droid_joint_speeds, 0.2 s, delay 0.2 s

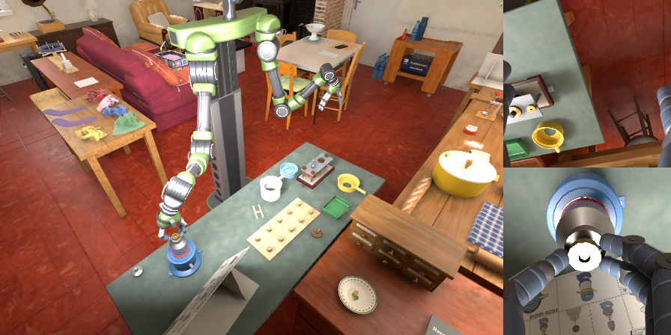R joints 48 34 77 -28 -82 -137, 458 -717 976, -1 1 -100, 8 100 1, 26, tips 0 -24 145, 12 19 146, -12 18 146. L joints 35 9 133 -23 -106 -158, 385 479 1068, 0 0 -100, 34 94 0, 126, tips 0 75 145, 12 -74 147, -12 -74 147. Torso joints 666. Base. Camera 1136 -902 1875, -56 51 -66, 69 72 -3

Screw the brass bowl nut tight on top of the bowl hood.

[-0.05, 0.04, -0.05, -0.34, -0.10, 0.50, 0.91, 0.000, 0.051, -0.014, 0.000, -0.038, -0.008, 0.000, -0.041, -0.009, 0.00, 0.00, 0.00, 0.00, 0.00, 0.00, 0.00, 0.000, 0.000, 0.000, 0.000, 0.000, 0.000, 0.000, 0.000, 0.000, 0.000, 0.000, 0.000, 0.00]
